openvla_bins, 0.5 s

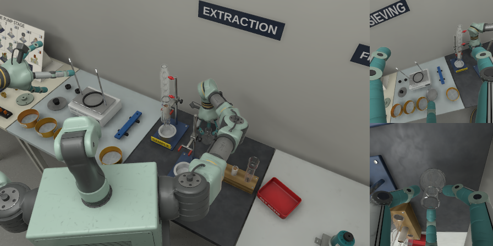R 113 35 1410, 6 75 66, 92 -30 26, 45, tips 0 -31 146, 26 15 146, -27 15 146. L -413 -165 904, 45 -29 85, 89 21 -40, 142, tips 0 82 147, 71 -41 147, -71 -41 147. Base. Camera 1177, 1 -65 -76

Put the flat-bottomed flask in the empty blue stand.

128 128 129 128 128 128 66 128 130 130 127 127 130 129 127 130 128 128 128 128 128 128 255 128 128 128 128 128 128 128 128 128 128 128 128
